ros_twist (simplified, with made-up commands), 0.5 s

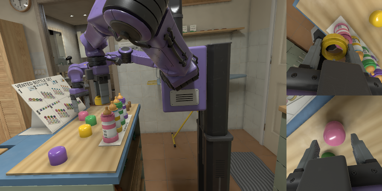R 595 -100 81, 0 0 -100, -41 -91 0, 72. L 351 204 202, 0 1 -100, 59 -81 -1, 55. Base. Camera 137 784 344, 10 -97 -23, -99 -8 -8

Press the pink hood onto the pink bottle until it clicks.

right_twist: {linear: {x: 0.000, y: 0.000, z: 0.000}, angular: {x: 0.00, y: 0.00, z: 0.00}}
right_gripper: {position: 0.072}
left_twist: {linear: {x: 0.004, y: -0.185, z: -0.013}, angular: {x: 0.00, y: 0.00, z: 0.61}}
left_gripper: {position: 0.045}
cmd_vel: {linear: {x: 0.000, y: 0.000}, angular: {z: 0.000}}
